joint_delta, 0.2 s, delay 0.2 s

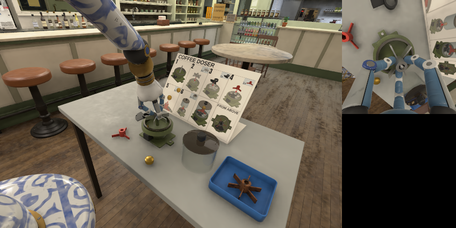R joints -22 23 1 108 -8 32 73, 532 180 935, 30 5 -95, 70 -69 18, 23, tips 0 -17 146, 18 11 146, -18 10 147. Torso joints 506. Base. Camera 220 -279 1280, 55 65 -53, 78 -62 4

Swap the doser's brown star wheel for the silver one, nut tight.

R498512498504499484503485t499509496i488495495m516492492 B500500500
